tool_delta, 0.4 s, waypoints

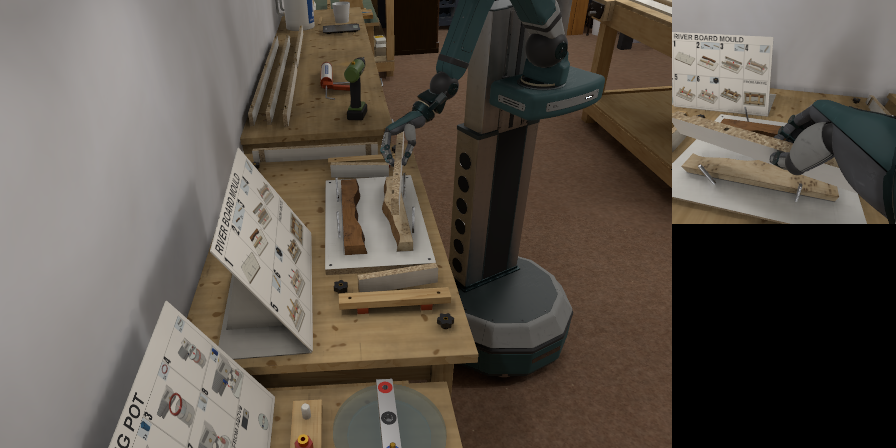R 124 619 1246, -10 78 -61, -99 0 16, 12, tips 14 33 124, 23 60 125, 5 60 126. Base. Camera 732, -4 54 84, 100 7 0

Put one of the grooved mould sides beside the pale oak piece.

R499501499500500500488t502524490i498488495m500486494 B469499534
